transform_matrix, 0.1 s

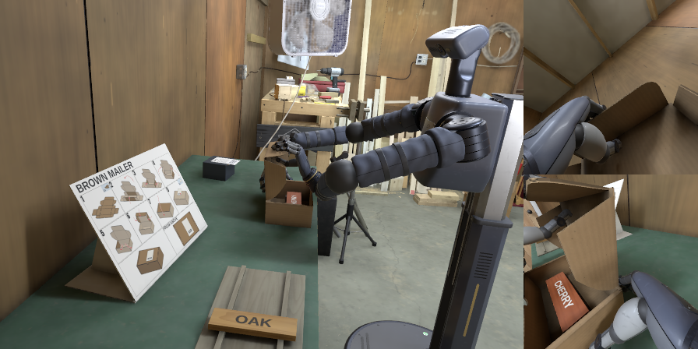R 590 -136 56, -44 55 -70, 79 62 -1, 96, tips 15 -12 123, 21 104 125, 4 107 125, -13 107 122, -28 105 102. L 600 -6 225, 100 5 8, 7 1 -100, 20, tips 14 -29 124, 22 -63 125, 3 -64 126, -14 -64 122, -29 -66 109. Base. Camera 417 1315 579, 16 -94 -31, -98 -19 6
right matrix: -0.429 0.786 -0.445 0.590 0.559 0.618 0.553 -0.136 0.709 -0.011 -0.705 0.056; gripper: 0.096; thumb: 0.015 -0.012 0.123; index: 0.021 0.104 0.125; middle: 0.004 0.107 0.125; ring: -0.013 0.107 0.122; little: -0.028 0.105 0.102
left matrix: 0.047 0.075 0.996 0.600 -0.999 0.015 0.046 -0.006 -0.011 -0.997 0.075 0.225; gripper: 0.020; thumb: 0.014 -0.029 0.124; index: 0.022 -0.063 0.125; middle: 0.003 -0.064 0.126; ring: -0.014 -0.064 0.122; little: -0.029 -0.066 0.109
base: 0.000 0.000 0.000

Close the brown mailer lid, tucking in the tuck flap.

right matrix: -0.429 0.786 -0.444 0.590 0.559 0.618 0.553 -0.136 0.709 -0.011 -0.705 0.056; index: 0.021 0.107 0.124; ring: -0.013 0.107 0.121; little: -0.028 0.104 0.103
left matrix: 0.052 0.072 0.996 0.602 -0.999 0.014 0.051 -0.005 -0.011 -0.997 0.073 0.224; gripper: 0.067; thumb: 0.015 -0.003 0.124; index: 0.020 -0.094 0.122; middle: 0.004 -0.088 0.125; ring: -0.012 -0.089 0.122; little: -0.022 -0.100 0.104
